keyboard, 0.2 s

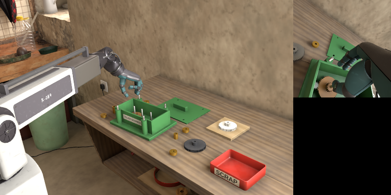R -111 610 1372, 0 100 1, 89 0 46, 34, tips 15 23 122, 23 72 123, 7 72 123, -8 31 77, -18 32 69. Base. Camera 743, -3 42 91, 100 7 0

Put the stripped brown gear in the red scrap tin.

> d4 f29 s19 e1
